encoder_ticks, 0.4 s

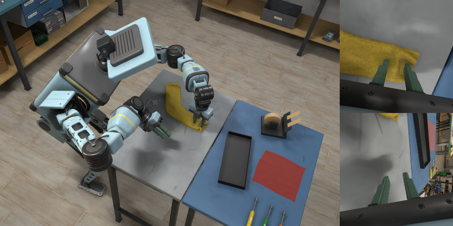R joints 147 41 -99 137 -127 88 9, 517 -141 898, 77 0 -64, 64 0 77, 30. L joints 135 8 -92 60 -82 92 -53, 634 39 836, 1 -1 -100, 96 -27 1, 34. Torso joints 244. Base. Camera 757 -1000 2061, -17 64 -75, 94 32 6
3715,2514,918,3606,601,3046,2149,30,3581,2136,996,2734,1110,3095,1443,34,244,0,0,2048

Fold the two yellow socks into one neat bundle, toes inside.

3716,2513,918,3605,602,3046,2148,30,3579,2158,996,2782,1110,3090,1469,14,244,0,0,2048
